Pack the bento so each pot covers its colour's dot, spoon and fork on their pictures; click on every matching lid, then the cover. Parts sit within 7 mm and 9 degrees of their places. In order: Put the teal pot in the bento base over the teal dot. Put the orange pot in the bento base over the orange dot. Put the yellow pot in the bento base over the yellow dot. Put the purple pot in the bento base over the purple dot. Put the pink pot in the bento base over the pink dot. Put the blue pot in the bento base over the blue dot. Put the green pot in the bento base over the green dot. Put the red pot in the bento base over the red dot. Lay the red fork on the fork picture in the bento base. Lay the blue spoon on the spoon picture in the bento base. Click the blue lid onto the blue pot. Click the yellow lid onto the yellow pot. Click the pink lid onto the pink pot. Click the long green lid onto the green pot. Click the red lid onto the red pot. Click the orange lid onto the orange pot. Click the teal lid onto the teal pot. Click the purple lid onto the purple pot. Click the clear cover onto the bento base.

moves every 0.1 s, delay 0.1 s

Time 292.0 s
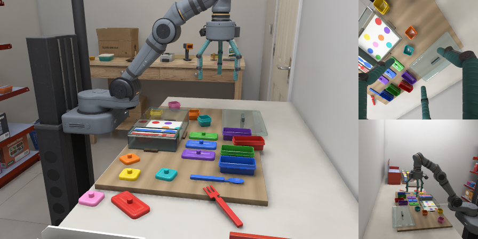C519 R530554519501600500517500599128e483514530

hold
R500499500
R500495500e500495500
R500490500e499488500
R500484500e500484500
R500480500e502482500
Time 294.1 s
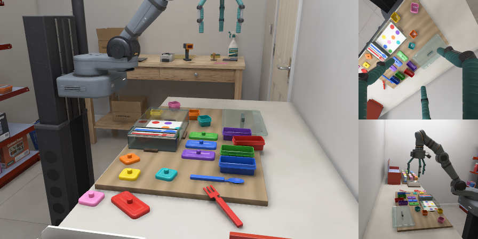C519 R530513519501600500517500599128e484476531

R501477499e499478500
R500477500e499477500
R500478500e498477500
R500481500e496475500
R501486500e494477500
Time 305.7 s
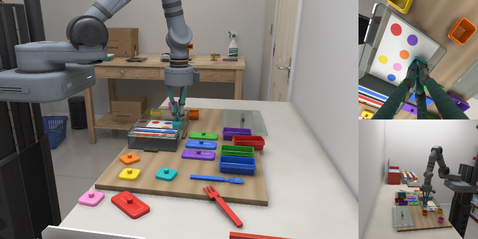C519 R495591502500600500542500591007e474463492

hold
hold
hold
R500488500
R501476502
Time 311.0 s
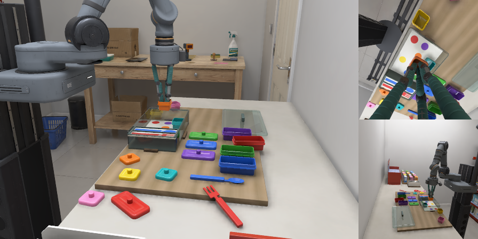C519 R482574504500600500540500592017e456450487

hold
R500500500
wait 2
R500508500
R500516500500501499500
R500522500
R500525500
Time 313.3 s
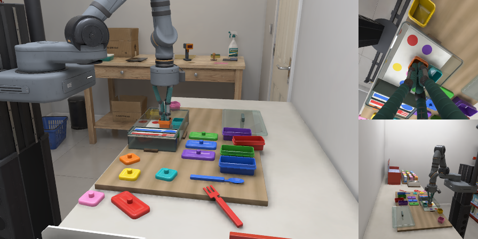C519 R482591505500600500541500591003e469461496

hold
hold
hold
R500488500
R499476502
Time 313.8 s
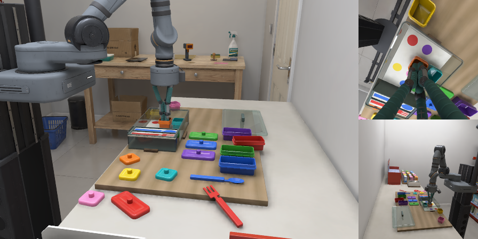C519 R483589505501600500541499591002e468459495

R495471511
R492473524
R489481537
R486491546
R485499547
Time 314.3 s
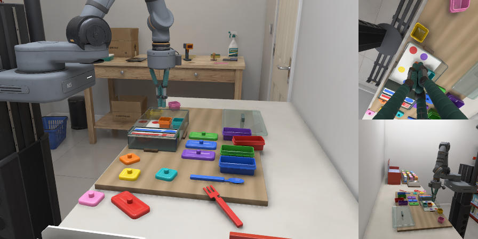C519 R477578519501600500541500591002e456452500

R486504543
R489508532
R493509522
R496507512
R499505504
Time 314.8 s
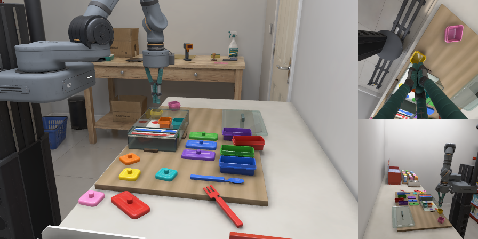C519 R472581535500600500541500591002e455455513

R500503501
hold
hold
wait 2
R499507500
R499514500
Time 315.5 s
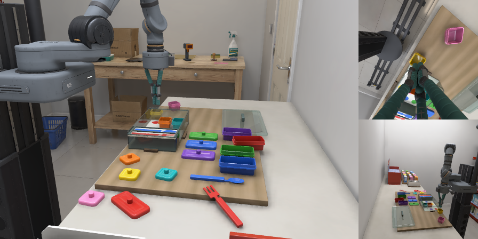C519 R472582535501600500541499591002e455456514

R500518500500499500500
R500519500
R500515500500500500500
R500509500
R500505500
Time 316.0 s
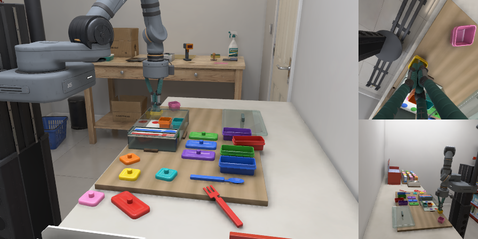C519 R472591535500600500541500591002e459462520

R500503500500500500517
hold
hold
hold
hold
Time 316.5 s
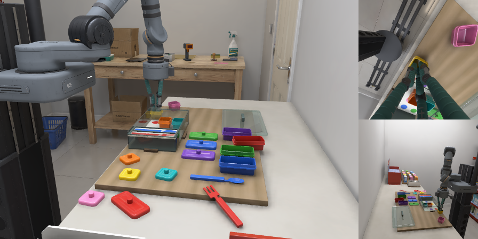C519 R472592535500600500541500591017e460463520

hold
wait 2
R500488500
R500474499
R499462496
R498457489
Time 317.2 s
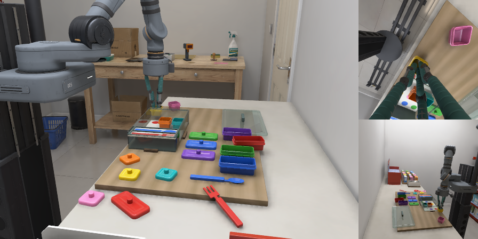C519 R472585535500600500541500591017e455456513

R497464475
R496476460
R495488450e490489456
R494496447e494494456
R494502449e496498459
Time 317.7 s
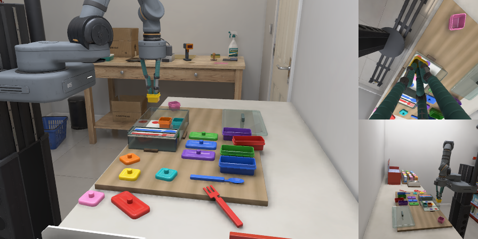C519 R470571516500600500541500591017e448447490

R495506453e498501464
R496507463e499503472
R497505474e499502481
R498503485e499502489
R499502492e500501494
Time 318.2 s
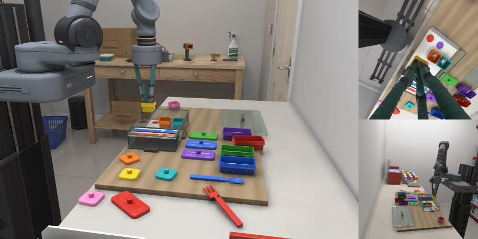C519 R468573495500600500541500591017e447448477

R500501497
R500500499500501500500
hold
hold
hold
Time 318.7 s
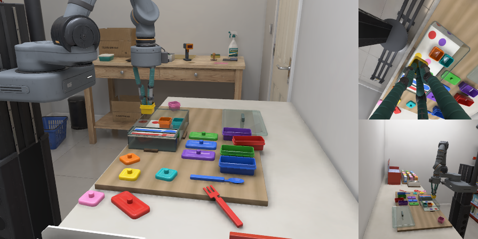C519 R468573494500600500541500591017e447448476

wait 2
R501508500
R501516500e510511506
R501522500e512516507
R500525499e513517509
R500526500e513520509
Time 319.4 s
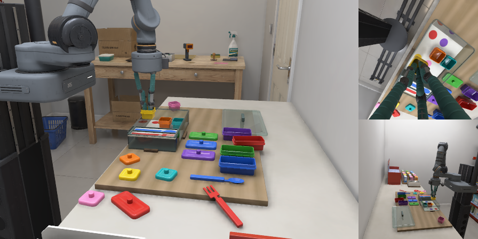C519 R468580494500600499541500591017e451452479

R500523500e509519506
R500516500e506515504
R500510500e503508502
R500506500e501505500
R499504500e499503499
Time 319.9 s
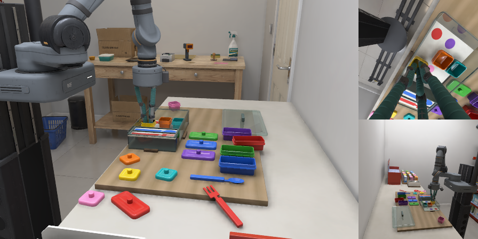C519 R468591494500600500541500591017e455461482

Re497502497
hold
hold
R500500500500499500490
R501500500500499500490
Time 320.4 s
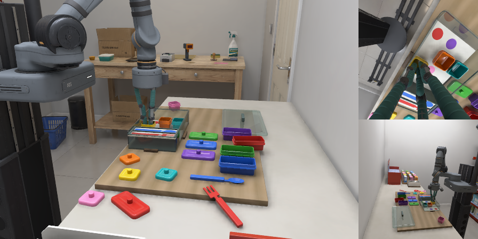C519 R468591494500600500541500591017e455462482

R500500500500500500490
R500500500500501500492
R500500500500500500492
hold
hold
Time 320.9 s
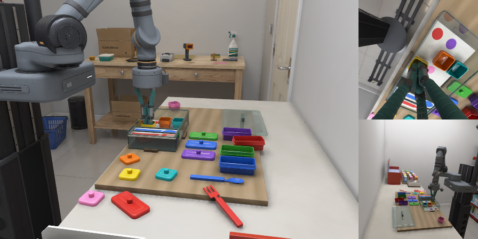C519 R468591494500600500541500591003e455462482

hold
hold
hold
R500488500
R501476500
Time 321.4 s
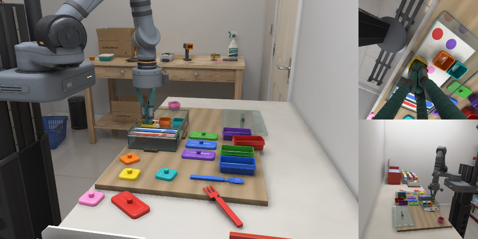C519 R468591494500600500541500591002e455462482

R509468498500499500500
R520467495500497500500
R535476492500496501500
R546488490499496501500
R551496489499496500500
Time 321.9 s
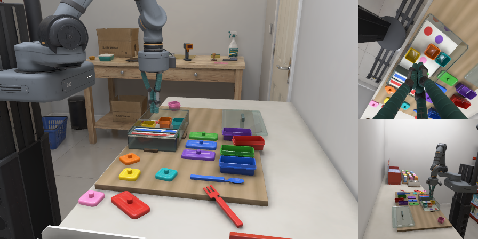C519 R479576492500600500537500593002e454454472

R551500489500496499500
R551503488500495499500
R551504488500495499500
R551506489500496499500
R551506489499496498500
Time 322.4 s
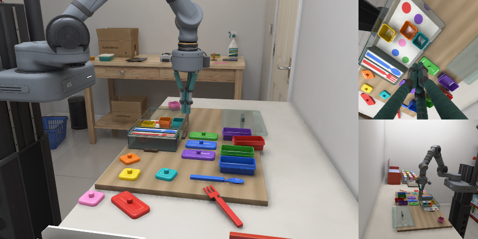C519 R507576486499600500529500596002e470463470

R550507489499495498500
R550508488500495499500
R548508489500496499500
R545508490500496499500
R535506492
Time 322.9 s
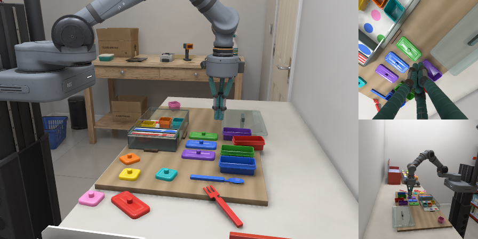C519 R533580481499600500521500598002e487478470

R525505495500498498500
R515503497
R508501498500499499500
R504500499
hold
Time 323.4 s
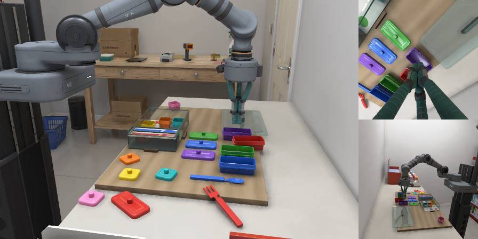C519 R544582479500600500518500598002e491484470

hold
hold
hold
R500507501500499500500
R500514501500498500500
R501519501
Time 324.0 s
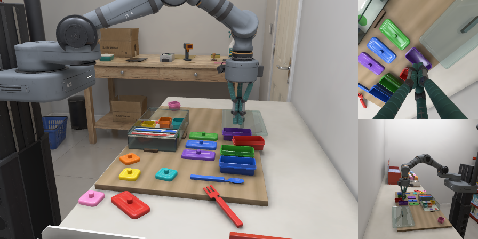C519 R544584479500600500517500599002e492485470

R501519500
R500514500
R500509500
R500505500
R500503500500500500517
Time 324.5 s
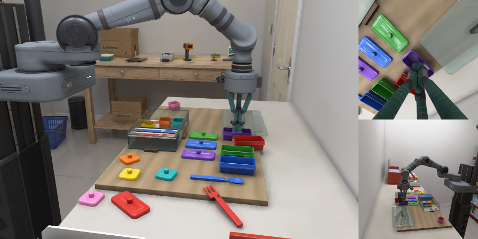C519 R544592479500600500516500599002e493489471

hold
hold
hold
hold
hold
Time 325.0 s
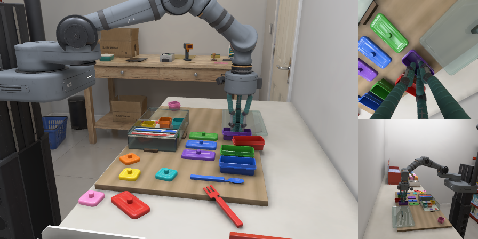C519 R544592479500600500516500599018e493489471

hold
hold
R499489500
R497477502
R489468508
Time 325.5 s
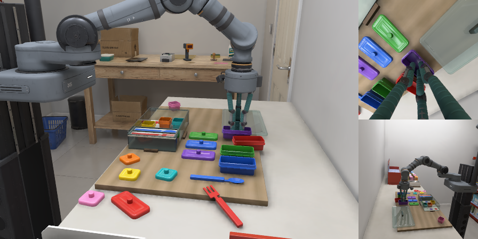C519 R543587479500600500516500599018e492486471

R479466515
R470472521
R465479526e474473509
R462486528
R460491529
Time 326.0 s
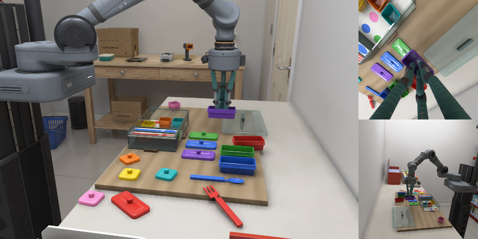C519 R527574490501600500516500599018e479470475

R459495529
R459497529
R459498529
R459500529
R461501528
